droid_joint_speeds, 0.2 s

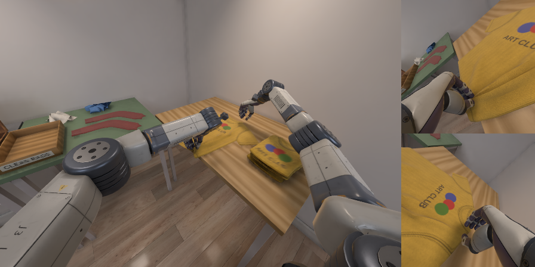R joints 80 47 -50 36 79 -72 -34, 702 -530 71, -1 0 -100, 96 27 -1, 20, tips 16 34 121, 21 67 124, 4 70 124, -12 73 122, -27 76 109. L joints 91 -18 -92 55 55 -89 92, 604 -184 35, 0 -1 -100, -95 -30 0, 0, tips 15 -37 125, 22 -52 126, 5 -52 125, -13 -47 122, -28 -49 109. Torso joints 534. Base. Head -21 36. Camera 132 -31 461, 76 -29 -58, -35 -94 0

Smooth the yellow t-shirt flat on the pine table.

[-0.13, 0.02, 0.03, 0.04, 0.02, 0.09, -0.01, 0.62, 0.000, 0.000, 0.000, 0.000, -0.005, 0.001, 0.000, 0.000, 0.000, 0.000, 0.000, 0.000, 0.000, 0.000, 0.000, 0.00, 0.00, 0.00, 0.00, 0.00, 0.00, 0.00, 1.00, 0.000, 0.000, 0.000, 0.000, 0.000, 0.000, 0.000, 0.000, 0.000, 0.000, 0.000, 0.000, 0.000, 0.000, 0.000, 0.000, 0.000, 0.000, 0.00, 0.00, 0.00]
